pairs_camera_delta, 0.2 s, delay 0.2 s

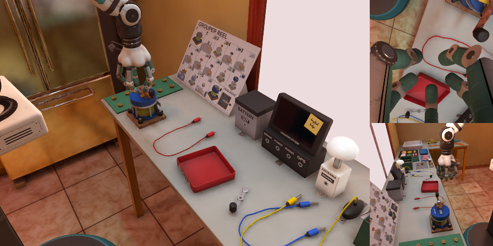R -159 -129 1114, 5 80 60, 100 -5 -1, 41, tips 0 -31 147, 26 -8 146, 16 22 146, -16 22 146, -26 -8 146. Camera 810, -5 -80 -60

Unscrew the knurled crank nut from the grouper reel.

position x=+0 y=-16 z=+41 rotation rx=+2.2 ry=+26.2 rz=+19.6 grip=-19 thumb thumb_x=+0 thumb_y=+11 thumb_z=-5 index index_x=-15 index_y=+5 index_z=-7 middle middle_x=-9 middle_y=-13 middle_z=-7 ring ring_x=+9 ring_y=-13 ring_z=-7 little little_x=+15 little_y=+5 little_z=-7
